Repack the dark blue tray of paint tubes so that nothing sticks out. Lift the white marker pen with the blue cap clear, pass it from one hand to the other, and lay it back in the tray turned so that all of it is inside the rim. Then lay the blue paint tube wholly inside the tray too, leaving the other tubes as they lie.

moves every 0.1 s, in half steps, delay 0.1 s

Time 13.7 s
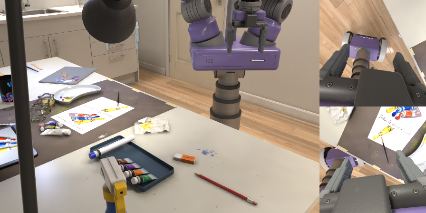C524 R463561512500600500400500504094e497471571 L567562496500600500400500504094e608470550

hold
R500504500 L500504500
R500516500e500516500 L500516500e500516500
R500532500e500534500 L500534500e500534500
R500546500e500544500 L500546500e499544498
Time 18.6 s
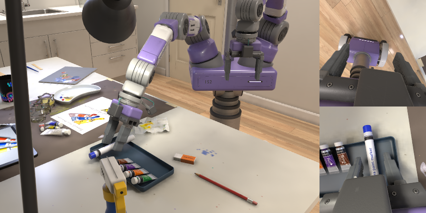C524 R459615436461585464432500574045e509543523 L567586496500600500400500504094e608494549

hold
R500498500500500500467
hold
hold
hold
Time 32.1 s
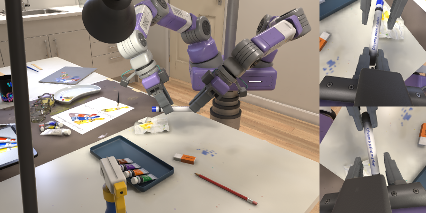C524 R503599466547588498495500400045e490531539 L521599465433574503504500600016e613543515

hold
hold
hold
hold
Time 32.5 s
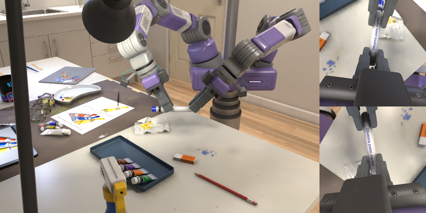C524 R503599466547588498495500400017e490531539 L521599465433574503505500600016e613543515

hold
R500500500500500500495 L499500498500500500529
hold
hold
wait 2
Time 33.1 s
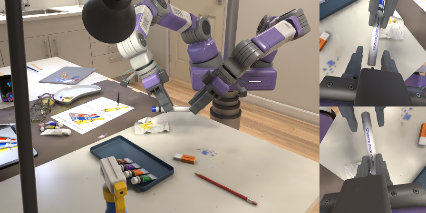C524 R503599466547588498495500400016e490531539 L521599465433574503505500600045e613543515

hold
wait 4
L515496500
L542492499
R491500490498508501500 L569486507
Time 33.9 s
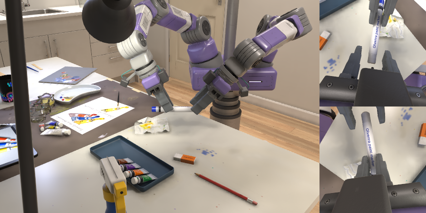C524 R503599466547588498495500400016e490531539 L523598464433574503504500600045e614543515

R474500477496518501500 L586478521
R452502463492532502500 L590470539
R436504449489542506500 L586464552
R427502441487548506500 L584462559
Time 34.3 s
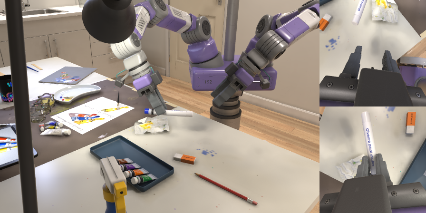C524 R496600459544589486477496403016e489532538 L542593470433574502504501600045e632534517

R424502438487550506500 L581462562
R427502441487550506500 L573468557
R432502444485550507500 L556474543
R439508452487544506500 L534484527
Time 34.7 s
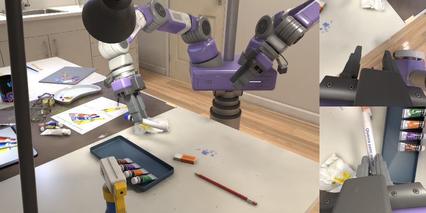C524 R479600447530588464444486419016e489537537 L559585483433574502504501600045e651521527

R448520462491534505500 L514494512
R464534472495520504500
R482542485
R494536495500502500500
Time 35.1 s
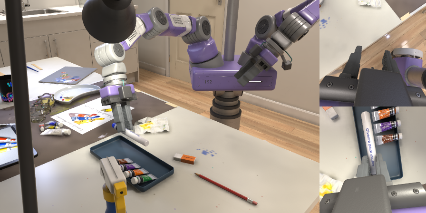C524 R470606439519587453428480433016e489543534 L562584485433574503504500600045e655519531

R497518499
hold
hold
hold
R499516503
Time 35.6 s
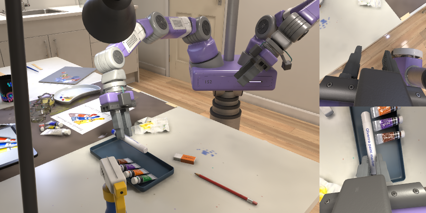C524 R469609439519587454428480434016e490547533 L561584485433574503505500600045e655519531

R499530503498500501500
R501532502
R501526502
R502520499
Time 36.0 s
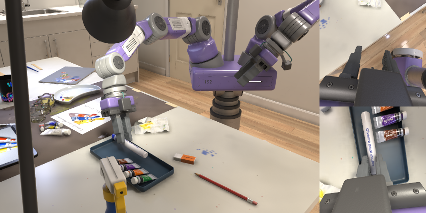C524 R469614439518586453428479434016e489548534 L561584485433574503505500600045e655519531

R501516497
R499508498
hold
R500500500
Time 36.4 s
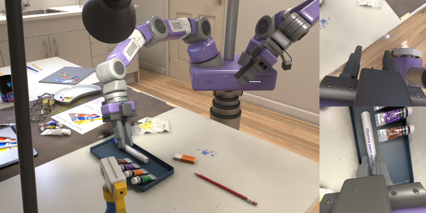C524 R469618439518586453428479434016e489550533 L561584485433574503505500600045e655519531

hold
R500500500501500502510
R500500500501500502509
R500500500500500500500
R500500500
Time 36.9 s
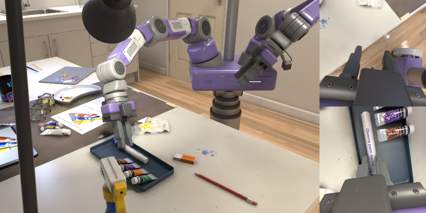C524 R469618439518587453428479434016e489550533 L561584485433574503505500600045e655519531

hold
hold
hold
hold
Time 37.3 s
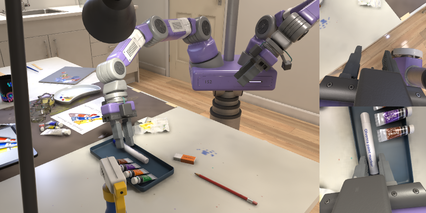C524 R469618439518586453428479434025e489550533 L561584485433574503505500600045e655519531

hold
hold
R500496500
R498472507
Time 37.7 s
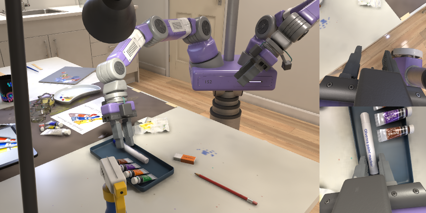C524 R469618439518586453428479434025e489550533 L561584485433574503505500600045e655519531

R492448515
R479436526499504498500
R466442532501514496500
R460462527499540492500
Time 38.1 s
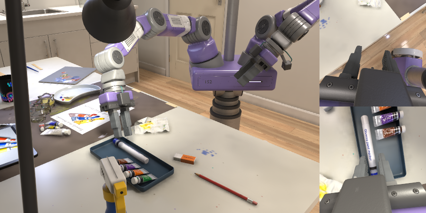C524 R467608442518586453427479435025e487542537 L561584485433574503505500600045e655519531

R462482520498568486500
R455492525496582482500
R445496530496584480500
R438498535498584480500
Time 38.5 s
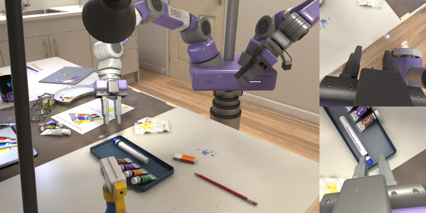C524 R458603448503584447405486474025e486529544 L561584485433574503505500600045e655519531

R438498536498584482500
R438498536496584482500
R439498538496584482500
R439498538493584485500
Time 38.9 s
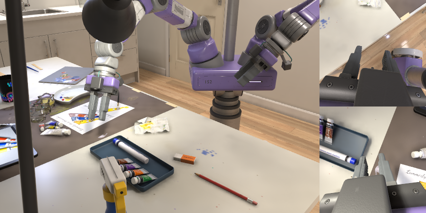C524 R444602456481584450407501537025e491522544 L561584485433574503505500600045e655519531

R439496538488584489500
R437496541484584495500
R436496542483584499500
R437498541482584502500
